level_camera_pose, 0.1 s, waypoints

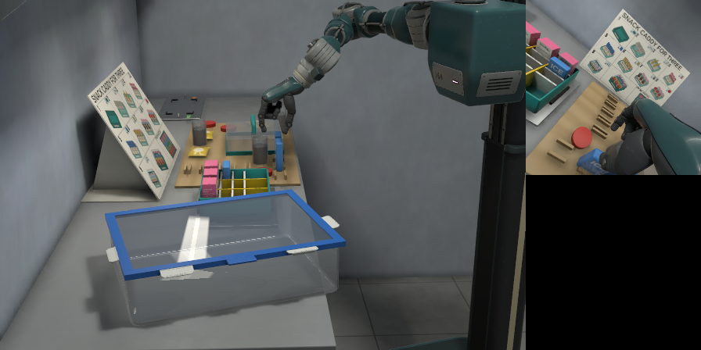R 22 516 1839, -11 99 -1, -99 -11 -2, 23, tips 15 20 124, 15 74 126, 7 43 74, -10 40 66, -21 39 59. Base. Camera 644, -1 33 94, 100 2 0
R505629710489599499401489498023t500500500i500500500m500500500r500500500l500500500 B500500500

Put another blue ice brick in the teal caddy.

R509632715490599501401490499024i500501499
